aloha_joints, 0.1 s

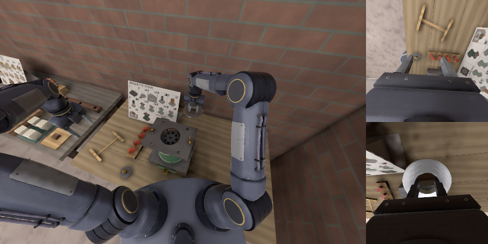R joints -20 48 -10 74 -14 64 43, 560 -102 1021, 0 0 -100, -39 -92 0, 37. L joints 25 12 -2 90 -19 70 46, 401 449 1106, 0 0 -100, 92 -39 0, 72. Torso joints 587. Base. Camera 46 -4 1593, 60 -4 -80, -6 -100 0
[0.428, 0.218, -0.035, 1.567, -0.326, 1.213, 0.798, 0.66, -0.355, 0.832, -0.173, 1.295, -0.237, 1.112, 0.747, 0.34, 0.587, 0.000, 0.000, 0.000]

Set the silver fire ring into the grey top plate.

[0.428, 0.217, -0.035, 1.568, -0.326, 1.212, 0.798, 0.65, -0.454, 0.742, -0.172, 1.391, -0.237, 1.138, 0.832, 0.37, 0.588, 0.000, 0.000, 0.000]
